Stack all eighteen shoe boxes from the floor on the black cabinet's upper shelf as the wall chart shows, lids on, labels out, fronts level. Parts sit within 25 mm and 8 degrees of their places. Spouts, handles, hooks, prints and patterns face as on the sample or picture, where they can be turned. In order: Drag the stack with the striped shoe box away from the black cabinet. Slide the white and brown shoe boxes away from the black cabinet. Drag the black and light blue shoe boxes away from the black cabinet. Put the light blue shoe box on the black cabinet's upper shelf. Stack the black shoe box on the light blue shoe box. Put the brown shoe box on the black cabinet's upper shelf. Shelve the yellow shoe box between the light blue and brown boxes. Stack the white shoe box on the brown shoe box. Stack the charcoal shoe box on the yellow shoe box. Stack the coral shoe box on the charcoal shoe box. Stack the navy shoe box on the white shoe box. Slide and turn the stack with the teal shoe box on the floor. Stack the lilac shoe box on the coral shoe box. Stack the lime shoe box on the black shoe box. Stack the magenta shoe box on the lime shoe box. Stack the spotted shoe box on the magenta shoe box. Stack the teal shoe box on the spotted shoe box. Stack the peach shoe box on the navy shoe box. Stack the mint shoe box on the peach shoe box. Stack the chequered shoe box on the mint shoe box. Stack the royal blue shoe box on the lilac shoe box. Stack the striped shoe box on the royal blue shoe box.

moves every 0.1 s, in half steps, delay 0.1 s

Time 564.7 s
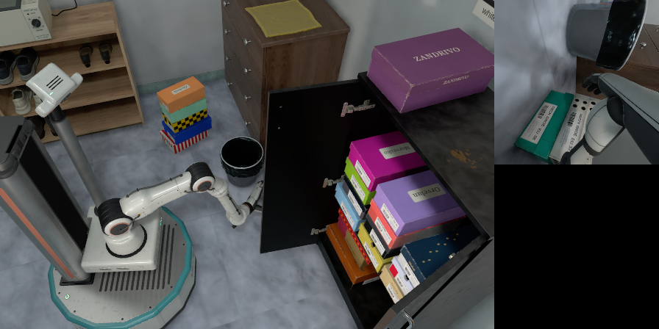C550 R536939545586550512486500599136t522457659i530674658m506675659r483676654l458671626e453807489

R532496504
R528496504
R525496502
R520496502
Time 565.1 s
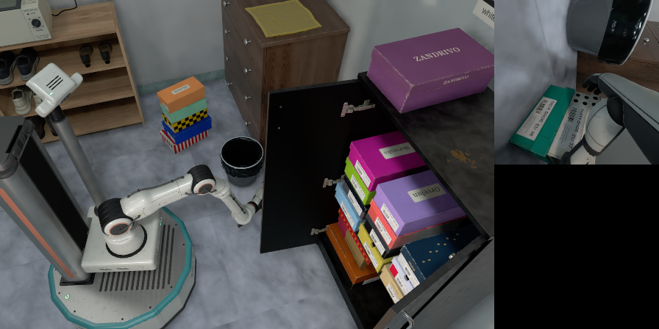C550 R543939547586550512486500599136t522457659i530674658m506675659r483676654l458671626e454809488

R518496501t500502502i500498502m500497503r500497503l501496504
R512498502t500506504i500495504m500494505r500492507l501494506
R509498501i500495505r500495505l501495505
R504498500i500495504m500494504r499495504l501496504
